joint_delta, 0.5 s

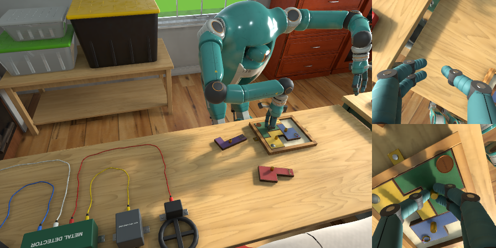R joints 80 43 -65 109 70 -93 -66, 419 -75 761, -3 -1 -100, -83 56 2, 6, tips 0 -15 145, 12 7 146, -12 10 146. L joints 73 86 -44 119 -108 81 -20, 518 326 917, 38 7 -92, 29 -96 4, 24, tips 0 21 145, 12 -20 146, -12 -20 146. Torso joints 417. Base. Camera 1004 -807 1537, -67 32 -67, 42 91 1

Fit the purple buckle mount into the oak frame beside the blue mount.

R510561546586518477575517t500495501i500513500m500510500 L501499500501500502501501t500500500i500499500m500499500
